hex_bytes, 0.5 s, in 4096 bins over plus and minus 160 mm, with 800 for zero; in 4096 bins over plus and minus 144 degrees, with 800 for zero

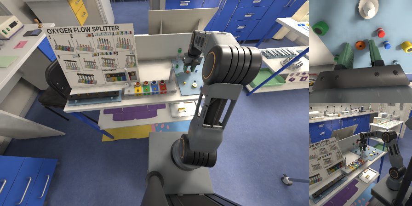R 222 461 537, 0 100 1, 99 0 11, 38. Base. Camera 495, 0 86 52, 100 0 0

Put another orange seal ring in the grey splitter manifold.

7FE800884800800800CD9800800800
